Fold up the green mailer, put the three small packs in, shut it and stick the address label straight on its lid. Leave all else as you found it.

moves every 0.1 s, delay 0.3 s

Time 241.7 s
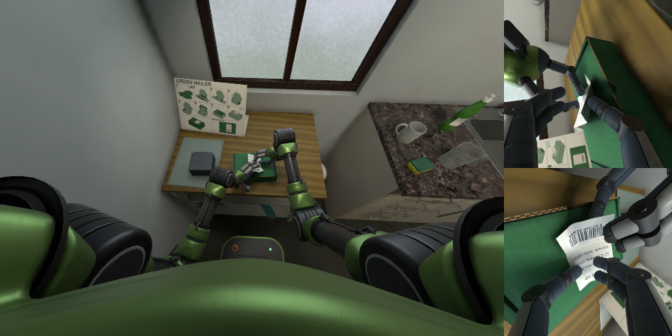C562 R509693362434574510426433510016t500483645i512516646m488516646e549651274 L501691346565547560466588468031t500508646i512459647m488460647e441656237

hold
hold
hold
hold
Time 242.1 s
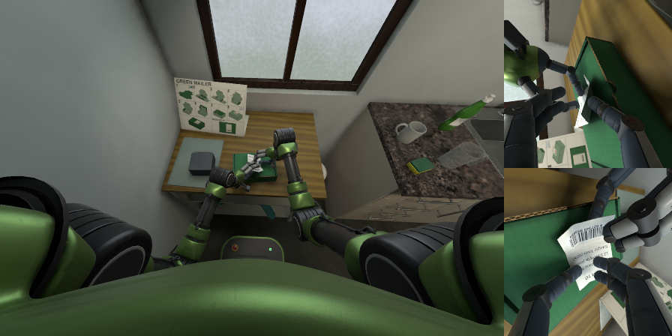C562 R509693362434574510426433510016t500483646i512516646m488516646e549651274 L501691346565547560466588468031t500508646i512459647m488460647e441656237

hold
hold
hold
hold
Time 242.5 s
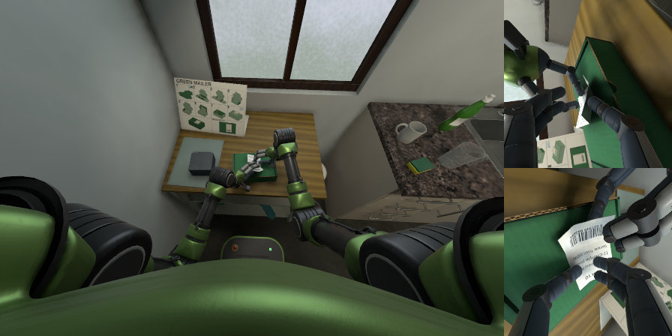C562 R509693362434574510426433510016t500483646i512516646m488516646e549651274 L501691346565547560466588468031t500508646i512459647m488460647e441656237

hold
L496500496
Rt500480504 L492499492
L489499489
L487498488
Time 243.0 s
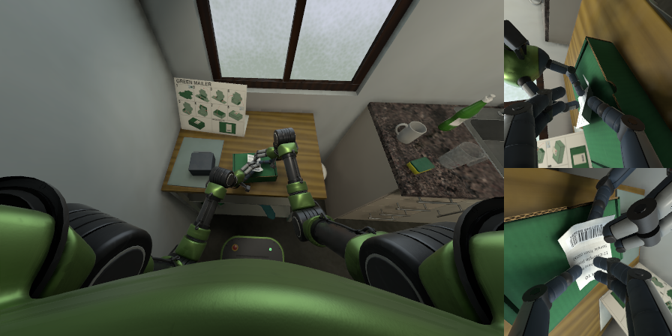C562 R509693362434574510426433510016t500483646i512516646m488516646e549651274 L501691346565547560466588468031t500508646i512459647m488460647e441656237

L486497488
L485495488
L483490489
L481487490
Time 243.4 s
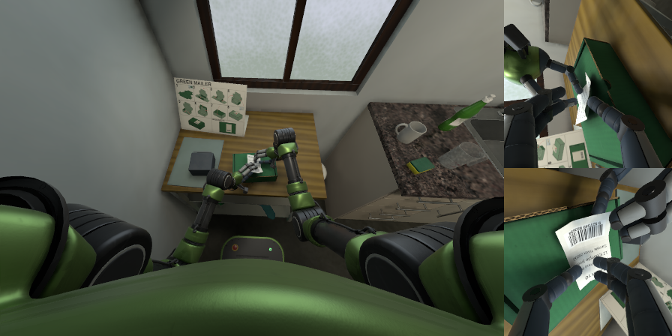C562 R509693362434574510426433510016t500483646i512516646m488516646e549651274 L498691343565547560466588468031t500508646i512459647m488460647e440655234

L485488494
L491493496
hold
hold
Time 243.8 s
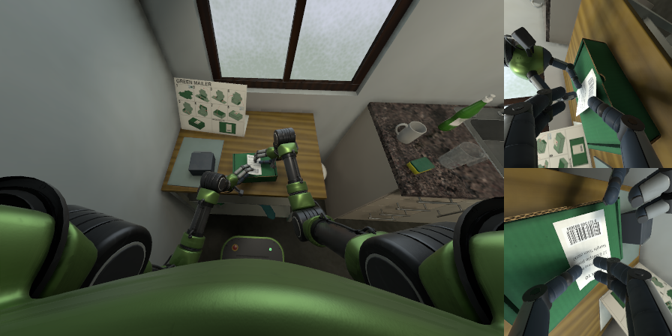C562 R509693362434574510426433510016t500483646i512516646m488516646e549651274 L493689340565547560466588468031t500508646i512459647m488460647e440654229

hold
L492500515498507504500t500511500i500504500m500504500
L484500530495514508500i500512500m500512500
L477500544494520511500
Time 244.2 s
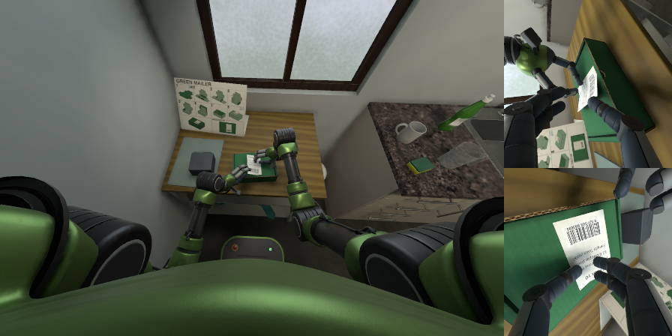C562 R509693362434574510426433510016t500483646i512516646m488516646e549651274 L491687339565547560466588468031t500508646i512459647m488460647e440654228

L474500548492522512500i500513500m500512500
L474501545492522511500i500513500m500512500
L477502540493519510500t500500499i500505499m500505500
L484507527495514507500t500492497i500505498m500505499
